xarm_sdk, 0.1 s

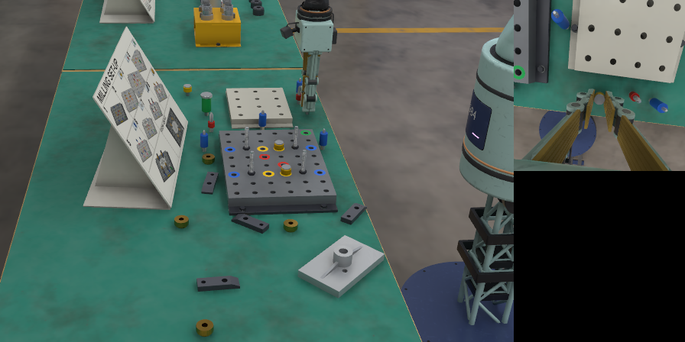R 533 -203 35, 0 0 -100, -1 -100 0, 22. Camera 902 1644 904, -11 -86 -50, -99 11 3
arm.set_servo_cartesian([533.2, -202.8, 34.9, -180.0, 0.1, -0.3])
arm.set_gripper_position(108)

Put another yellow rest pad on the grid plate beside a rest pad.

arm.set_servo_cartesian([536.1, -197.1, 55.9, -180.0, 0.1, -0.3])
arm.set_gripper_position(0)
